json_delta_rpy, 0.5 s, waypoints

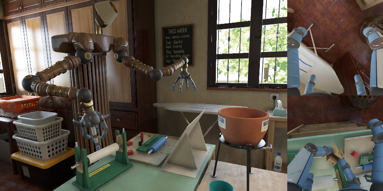R 462 -550 143, 8 20 -98, 72 67 19, 23, tips 0 -22 177, 121 0 174, 0 21 176, -121 0 174. L 607 564 299, 0 0 -100, 4 -100 0, 195, tips 0 110 179, 110 0 179, 0 -110 179, -110 0 179. Base. Camera 1314 -1426 596, -50 85 -17, 86 51 -4

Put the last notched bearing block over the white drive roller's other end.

{"right": {"position": {"x": -7.4, "y": -101.4, "z": 66.5}, "rotation": {"roll": -0.4, "pitch": 0.6, "yaw": 14.7}, "grip": 0.04, "thumb": {"thumb_x": 0.0, "thumb_y": 12.5, "thumb_z": -6.7}, "index": {"index_x": -4.5, "index_y": 0.0, "index_z": 2.7}, "middle": {"middle_x": 0.0, "middle_y": -15.3, "middle_z": -8.2}, "ring": {"ring_x": 5.5, "ring_y": 0.0, "ring_z": 2.7}}, "left": {"position": {"x": -0.1, "y": 0.2, "z": 0.0}}, "base": {"forward": -0.1, "left": 0.2, "turn_left": 0.0}}
